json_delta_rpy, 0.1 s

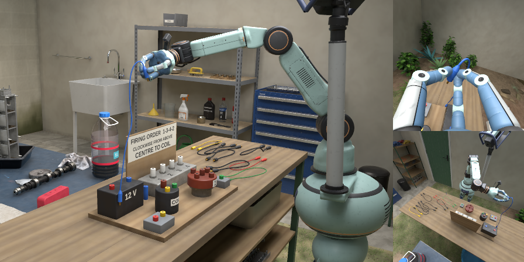R 505 469 1349, -4 98 -21, 98 0 -22, 5, tips 0 -22 146, 5 2 147, -6 2 147. Base. Camera -329 1574 1491, 48 -84 -24, -86 -50 3

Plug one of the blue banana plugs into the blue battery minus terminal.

{"arm": {"position": {"x": 0.8, "y": 24.9, "z": -4.7}, "rotation": {"roll": 2.3, "pitch": -3.3, "yaw": 1.8}, "grip": 0.14}}
